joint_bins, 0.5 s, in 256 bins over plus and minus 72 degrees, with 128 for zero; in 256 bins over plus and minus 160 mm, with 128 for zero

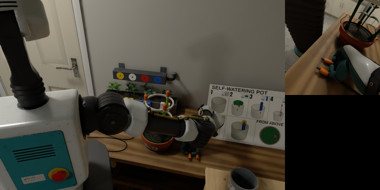R joints -7 65 57 106 -94 -96, 180 -566 -1, -31 13 -94, 40 92 0, 4, tips 17 33 106, 18 61 108, 6 43 74, -10 40 66, -22 39 59. Torso joints 377. Base. Camera -452 -170 823, 82 -19 -54, -23 -97 0

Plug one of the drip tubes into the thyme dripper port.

128 128 128 128 128 128 1 128 131 128 128 123 128 128 128 128 128 128 128 128 128 128 128 128 128 128
